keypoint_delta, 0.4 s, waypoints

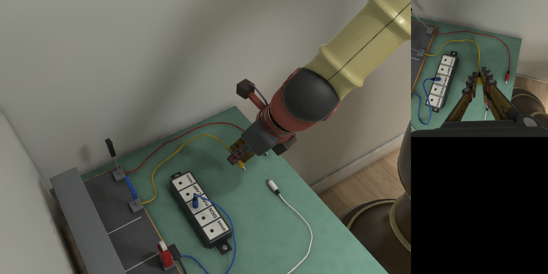R 47 663 510, -34 89 29, 68 2 73, 11. Camera 734, -2 76 64, 100 3 0

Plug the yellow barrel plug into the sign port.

R540524426432438528411438517
